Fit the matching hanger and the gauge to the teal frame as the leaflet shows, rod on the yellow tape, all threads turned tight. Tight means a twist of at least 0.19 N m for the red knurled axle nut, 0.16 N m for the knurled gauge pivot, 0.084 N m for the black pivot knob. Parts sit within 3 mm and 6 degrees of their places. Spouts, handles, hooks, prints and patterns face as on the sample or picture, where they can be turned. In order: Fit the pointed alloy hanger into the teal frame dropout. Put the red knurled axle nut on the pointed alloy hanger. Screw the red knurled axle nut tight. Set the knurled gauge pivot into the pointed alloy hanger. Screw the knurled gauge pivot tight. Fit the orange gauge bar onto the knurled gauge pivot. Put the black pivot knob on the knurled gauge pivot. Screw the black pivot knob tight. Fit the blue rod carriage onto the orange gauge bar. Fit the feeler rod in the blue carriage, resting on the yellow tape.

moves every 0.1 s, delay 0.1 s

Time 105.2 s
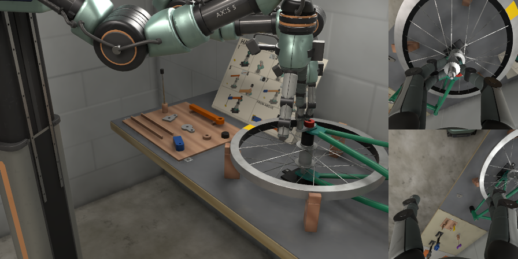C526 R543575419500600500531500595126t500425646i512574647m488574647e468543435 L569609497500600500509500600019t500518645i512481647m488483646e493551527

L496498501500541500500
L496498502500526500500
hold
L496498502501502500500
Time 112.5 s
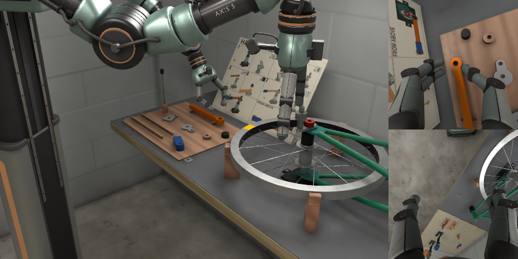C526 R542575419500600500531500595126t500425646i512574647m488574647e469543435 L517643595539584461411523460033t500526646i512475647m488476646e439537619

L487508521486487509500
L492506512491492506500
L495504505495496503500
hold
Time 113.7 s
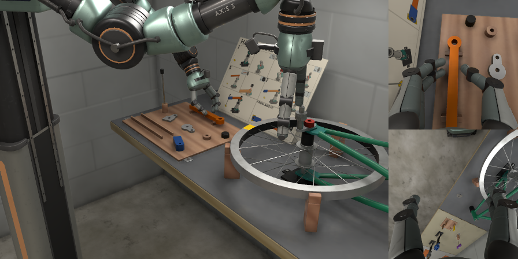C526 R542575419500600500531500595126t500425646i512574647m488574647e469542435 L511653604537579450420500440028t500522645i512478647m488477646e441548611

L498504499
Lt500502501
Li500499500
Lt500496500i500504500m500503500
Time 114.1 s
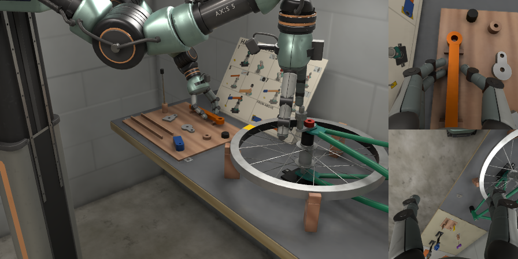C526 R542575419500600500531500595126t500425646i512574647m488574647e469542435 L511656603537579451420500440028t500523645i512479647m488478646e442550609

L499499500t500495500i500505500m500504500
Lt500495500
Lt500495500i500505500m500504500
Lt500495500i500505500m500504500
Lt500501500i500501500
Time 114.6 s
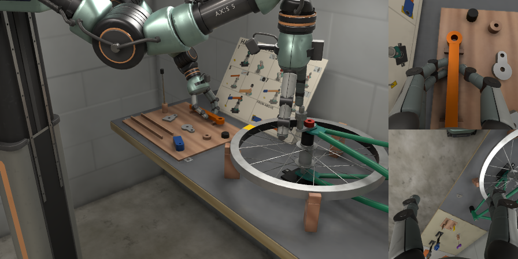C526 R542575419500600500531500595126t500425646i512574647m488574647e469542435 L511656603537579451420500440019t500518646i512483647m488482646e442550609

Lt500496499i500503499m500501500
Lt500489496i500508497m500506498
Lt500481492i500513495m500511496
Lt500480491i500516494m500514495
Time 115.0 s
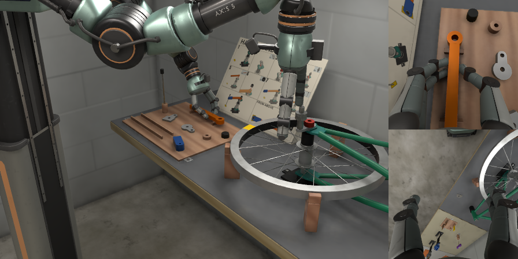C526 R542575419500600500531500595126t500425646i512574647m488574647e469542435 L511656603537579451420500440016t500517646i512484647m488483647e442550609

Lm500515494
Li500517493
hold
hold
L499493500
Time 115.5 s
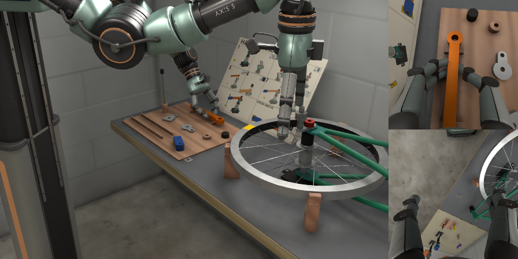C526 R542575419500600500531500595126t500425646i512574647m488574647e469542435 L511656603537579451420500440014t500515645i512484647m488484646e442550609

L499488499
L501483494502500500500
L503479487505500500500
L506476479509500499500
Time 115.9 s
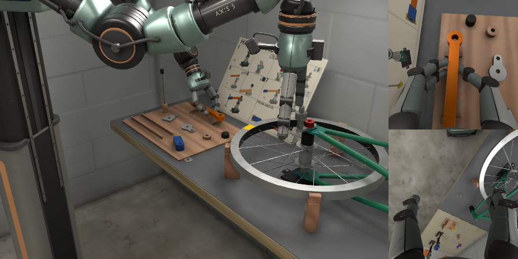C526 R542575419500600500531500595126t500425646i512574647m488574647e469543435 L512652602537580453420501440014t500515645i512484647m488484646e440547612

L507476472510500498500
L508478472509500498500
L507481474508499498500
L506483477508499498500
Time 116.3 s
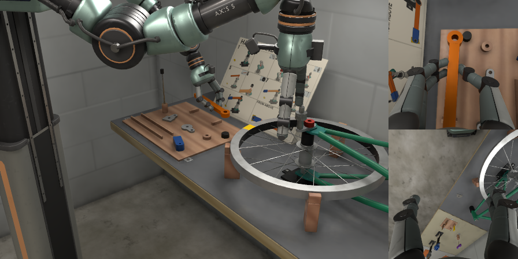C526 R542575419500600500531500595126t500425646i512574647m488574647e469542434 L516642591538586466420512441014t500515645i512484647m488484646e438536620

L506484478508499497500
L505484477508499497500
L506482475508499497500
L508478468510499497500
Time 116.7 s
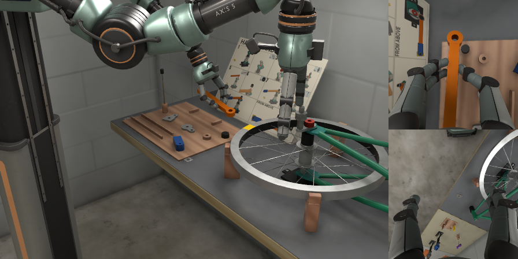C526 R542575419500600500531500595126t500425646i512574647m488574647e469542435 L519636582541588476421521442014t500515645i512484647m488484646e438535620

L510473460511498495500
L512468454510497493500
L512466452508497493500
L513466450504498493500
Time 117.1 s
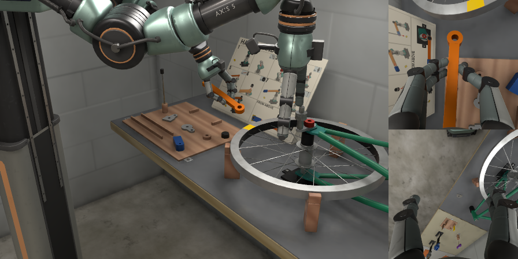C526 R542575419500600500531500595126t500425646i512574647m488574647e469543435 L525625565548587490425535444014t500515645i512484647m488484646e434545613

L513467449498498494500
L514468448492498496500
L515470449488499499500
L517473448486500502500
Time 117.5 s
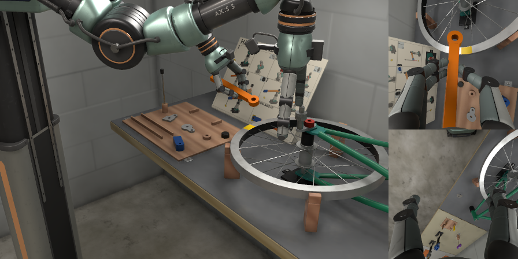C526 R542575419500600500531500595126t500425646i512574647m488574647e469542435 L533611544554583487430537439014t500515645i512484647m488484646e431563592

L519475448484501504500
L520477448483502506500
L520479450484502508500
L518483457487502508500
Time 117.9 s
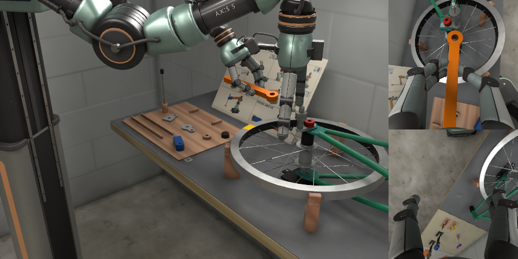C526 R542575419500600500531500595126t500425646i512574647m488574647e469543435 L542601521549581467427518434014t500515645i512484647m488484646e441572575

L515487464489502507500
L511492474492502505500
L506496485496501503500
L502498493
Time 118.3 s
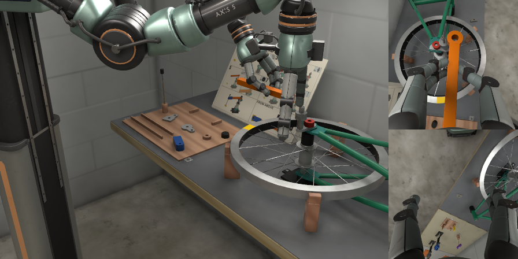C526 R542575419500600500531500595126t500425646i512574647m488574647e469543435 L550597507541579455424502435014t500515645i512484647m488484646e453573562

L499499498499500500500
hold
hold
hold
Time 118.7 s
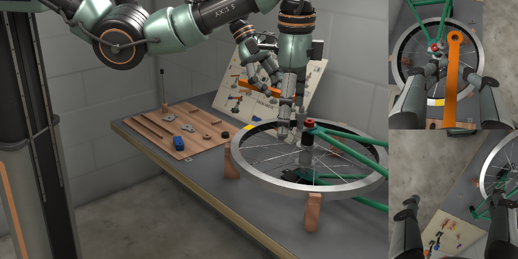C526 R542575419500600500531500595126t500425646i512574647m488574647e469543435 L550597506540579453424500435014t500515645i512484647m488484646e455573561

hold
L502498501
L506498502501500501500
L511498503501499501500
L515498504501498501500
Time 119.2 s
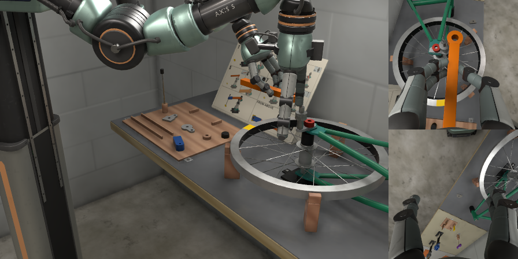C526 R542575419500600500531500595126t500425646i512574647m488574647e469543435 L552597507540579454424500435014t500515645i512484647m488484646e456573561

L515501504
L512504504501499501500
L506508503
L501511501
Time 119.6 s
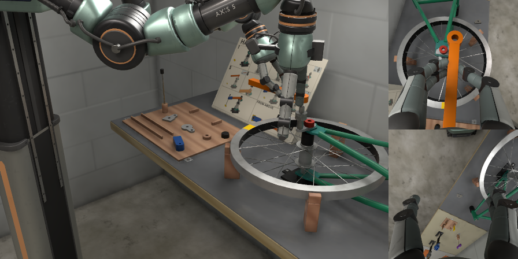C526 R542575419500600500531500595126t500425646i512574647m488574647e469543435 L558598509539581456426499433014t500515645i512484647m488484646e462572561

L498513500
L497512500
L498509500
L498507500
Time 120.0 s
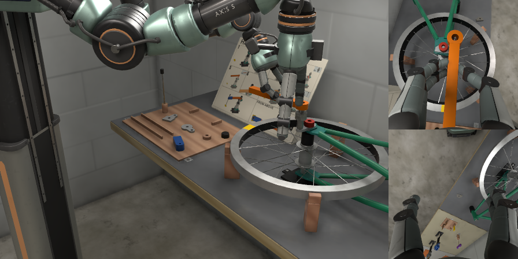C526 R542575419500600500531500595126t500425646i512574647m488574647e469543435 L558604509540580456426500433014t500515645i512484646m488484646e461572561

hold
L499500500
hold
hold
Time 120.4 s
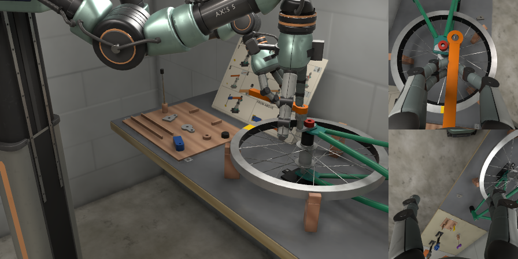C526 R542575419500600500531500595126t500425646i512574647m488574647e469543435 L558606509539581456426500433014t500515645i512484646m488484646e461572560

L498499500t500486494i500512496m500512495
Lt500495499i500504499m500504499
Lt500501500i500499500m500499500
Lt500502500i500498500m500498500
Lt500503500i500497500m500497500
Lt500504500i500496500m500496500
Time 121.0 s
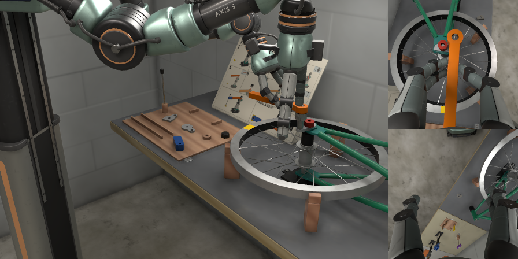C526 R542575419500600500531500595126t500425646i512574647m488574647e469543435 L558606509539581456426500433018t500518646i512483647m488482647e461572560

Lt500507500i500493500m500493500
Lm500495500
Li500496500
hold
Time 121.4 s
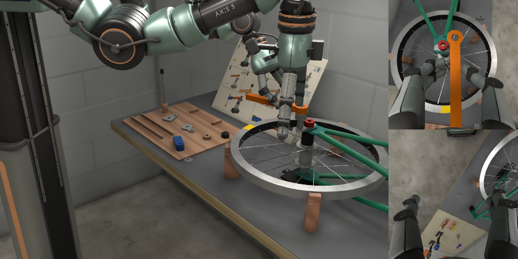C526 R542575419500600500531500595126t500425646i512574647m488574647e469543435 L558606509539581456426500433030t500524646i512477647m488477647e461572560

hold
hold
hold
L499493500t500502500i500498500m500498500
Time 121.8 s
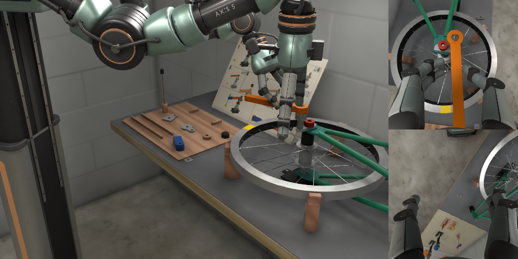C526 R542575419500600500531500595126t500425646i512574647m488574647e469543435 L558606509539581456426500433033t500525646i512475647m488476647e461572560

L499487500
L498482500
L497480502500499499500
L492482508500496499500
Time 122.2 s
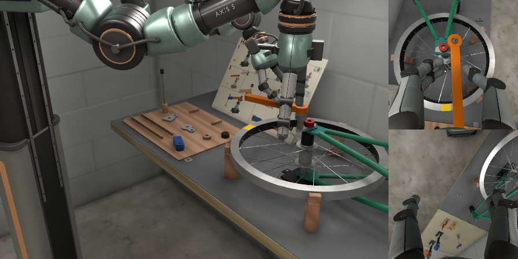C526 R542575419500600500531500595126t500425646i512574647m488574647e469543435 L558600509540580456426500433036t500527646i512474647m488474647e461572561

L485485516501491499500
L477486526501486498500
L470486535500482496500
L465490542499478493500
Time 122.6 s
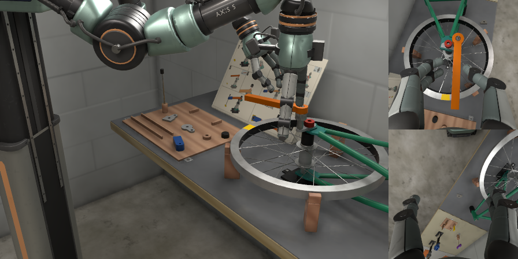C526 R542575419500600500531500595126t500425646i512574647m488574647e469543435 L552595516546580462435502424037t500527646i512473647m488474647e455572567

L463496546498475492500
L464506546498475492500
L469517543497477494500
L476531539498479501500
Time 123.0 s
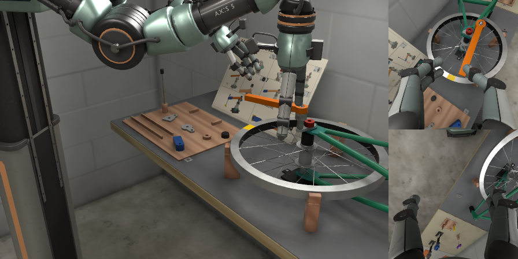C526 R542575419500600500531500595126t500425646i512574647m488574647e469543435 L537593534565574480465506407037t500527646i512473647m488474647e433566586

L484540535498483508500
L490548532499486516500
L493551531499488522500
L495550529500490526500
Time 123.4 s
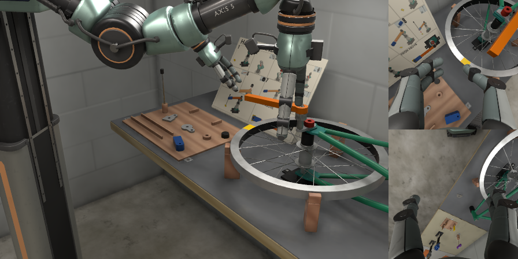C526 R542575419500600500531500595126t500425646i512574647m488574647e469542435 L529610550560580495490501400037t500527646i512473647m488474647e426560595

L496548527501491529500
L497547525501492529500
L497545522501493526500
L496539516501494520500
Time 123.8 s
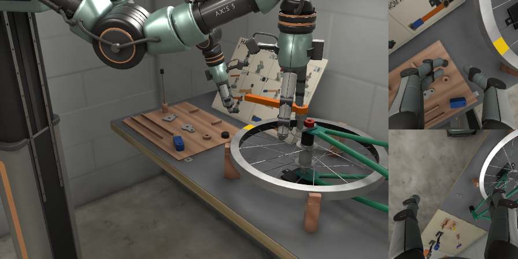C526 R542575419500600500531500595126t500425646i512574647m488574647e469543435 L526633563524597500505498400037t500527646i512473647m488474647e440562594

L497533511501496514500
L497524506501498508500
L498514502500499503500
L498506500
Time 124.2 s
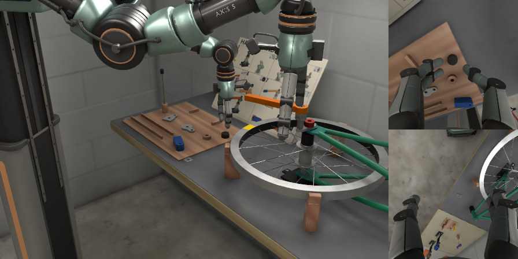C526 R542575419500600500531500595126t500425646i512574647m488574647e469543435 L525647568501600500511500401037t500527646i512473647m488474647e449566587

hold
hold
L499499500
hold
L499503500
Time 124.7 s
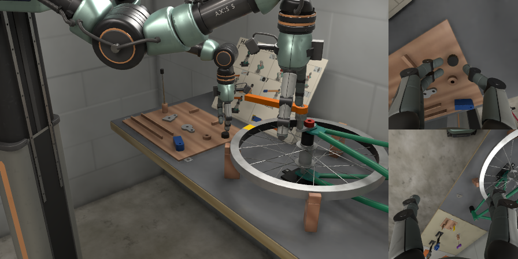C526 R542575419500600500531500595126t500425646i512574647m488574647e469543435 L524649568501600500512500401037t500527646i512473647m488474647e450567586

L499507499501500500500t500499500i500501500
L498513499t500495499i500504499m500503499
L499517499t500498500i500503500m500502500
L499515499t500496499i500504499m500503500
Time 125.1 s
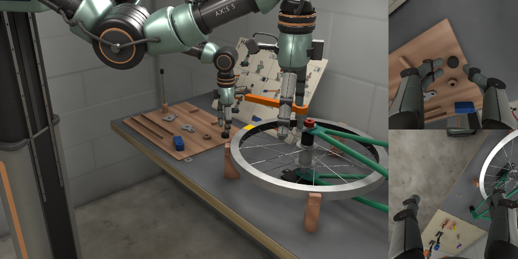C526 R542575419500600500531500595126t500425646i512574647m488574647e469543435 L524653568500600501512501401035t500526646i512474647m488474647e450568583

L499510500t500501500i500501500m500501500
Li500499500
Li500499500
Lt500496500i500504500m500504500
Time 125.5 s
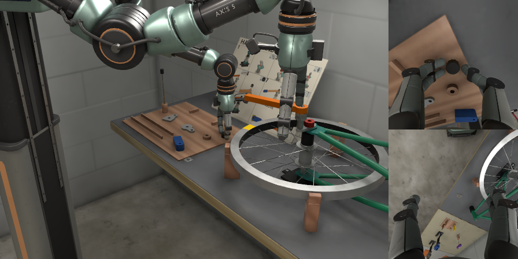C526 R542575419500600500531500595126t500425646i512574647m488574647e469543435 L524658568500600501512501401031t500524645i512477646m488476646e451569581

hold
Lt500495500i500505500m500504500
Lt500495500i500505500m500504500
Lt500495500i500505500m500504500
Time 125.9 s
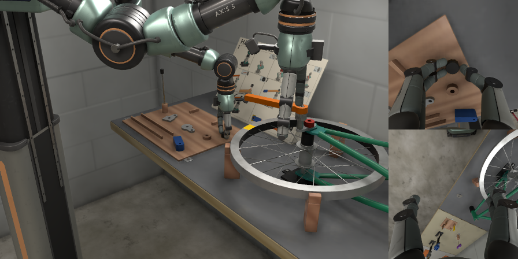C526 R542575419500600500531500595126t500425646i512574647m488574647e469543435 L524658568500600501512501401023t500520645i512481646m488480646e451569581

Lt500501500i500505500m500504500
Lt500497499i500502499m500502499
Lt500493497i500504498m500504498
Lt500487495i500506497m500506497
hold
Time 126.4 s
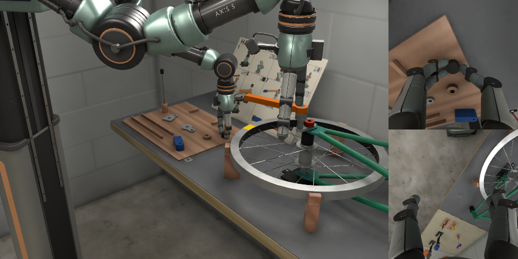C526 R542575419500600500531500595126t500425646i512574647m488574647e469543435 L524658568500600501512501401020t500520646i512483647m488482646e451569581

Li500508497m500507498
Lt500491497
hold
hold
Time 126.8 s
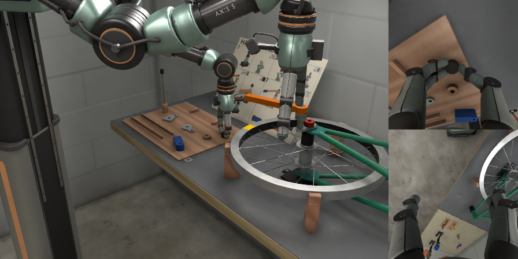C526 R542575419500600500531500595126t500425646i512574647m488574647e469543435 L524658568500600501512501401018t500518645i512483646m488482646e451569581

L499494499
L499487499500499500500
L502477497500495497500
L506469494499490492500
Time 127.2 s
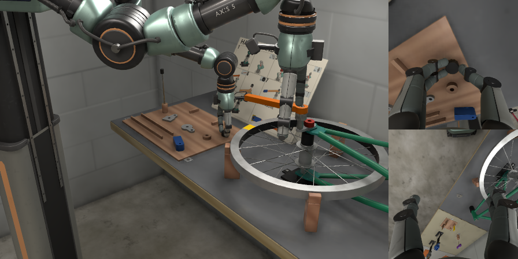C526 R542575419500600500531500595126t500425646i512574647m488574647e469543435 L524655568500600500512500401018t500518645i512483646m488482646e451568582

L512462488497482486500
L517458483495476480500
L523455479491474475500
L527454475488474473500
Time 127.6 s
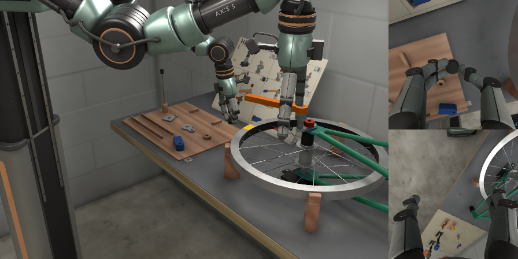C526 R542575419500600500531500595126t500425646i512574647m488574647e469543435 L530640563520598500535493407018t500518645i512483646m488482646e445566588

L528455473487479474500
L528455472488485477500
L528455471490491481500
L527455468493496486500
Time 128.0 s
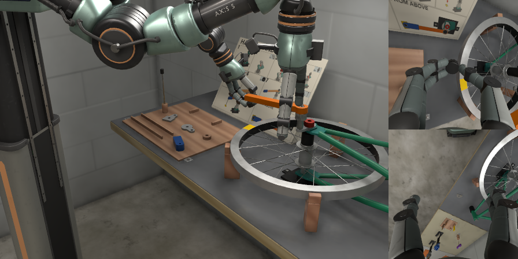C526 R542575419500600500531500595126t500425646i512574647m488574647e469543435 L544621553555583497553462425018t500518645i512483646m488482646e439566587

L525456464497500493500
L523459460500503500500
L520463454502504508500
L518468449503504516500
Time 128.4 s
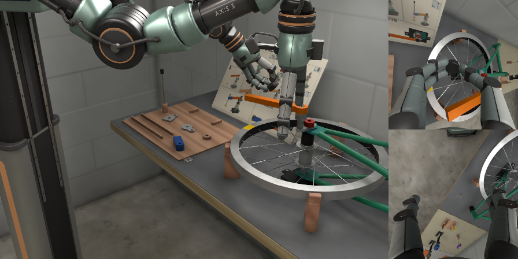C526 R542575419500600500531500595126t500425646i512574647m488574647e469542435 L556602538565576494550451428018t500518645i512483646m488482646e446572573

L515476445503502523500
L512482443503499526500
L508488446503496526500
L506494451502493525500
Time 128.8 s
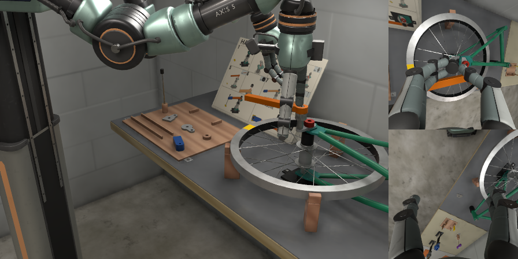C526 R542575419500600500531500595126t500425646i512574647m488574647e469543435 L564593516539592494560470426018t500518645i512483646m488482646e471569542

L504499460502491522500
L503502467502490518500
L502505478502492512500
L501506488501495507500
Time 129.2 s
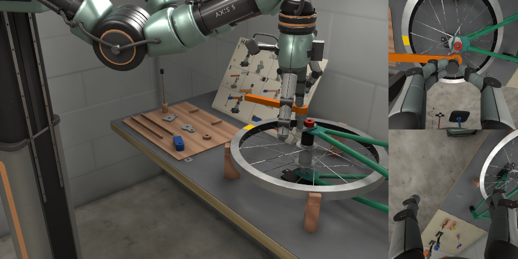C526 R542575419500600500531500595126t500425646i512574647m488574647e469543435 L567592497507600499575495434018t500518645i512483646m488482646e490553525

L499504495
L498500499500499500500
hold
hold
